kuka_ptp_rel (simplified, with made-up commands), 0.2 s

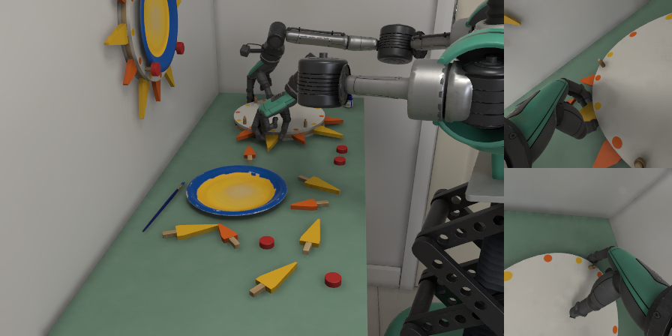R joints 84 21 -60 47 43 -79 49, 718 -231 42, -18 9 -98, 87 -46 -20, 96, tips 16 -12 123, 23 103 125, 6 106 125, -10 40 66, -21 39 60. L joints 98 4 -102 75 52 -85 103, 592 -49 21, 2 1 -100, -90 -44 -2, 31, tips 15 -24 124, 25 -70 125, 6 -69 125, -10 -40 60, -21 -39 54. Torso joints 191. Base. Camera 18 1131 603, 42 -78 -46, -89 -46 -3

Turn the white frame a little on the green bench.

R: PTP_REL {A1 -0.12, A2 1.19, A3 -2.30, A4 1.87, A5 1.58, A6 0.44, A7 1.61}
L: GRIP(16.3)
